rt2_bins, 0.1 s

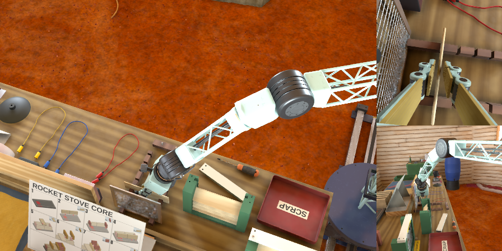R 1010 593 64, 41 0 -91, 0 -100 0, 20. Base. Camera 539 1312 1822, 20 -51 -84, -93 -36 0

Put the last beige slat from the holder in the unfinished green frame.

0 128 128 128 128 128 128 255 128 128 128
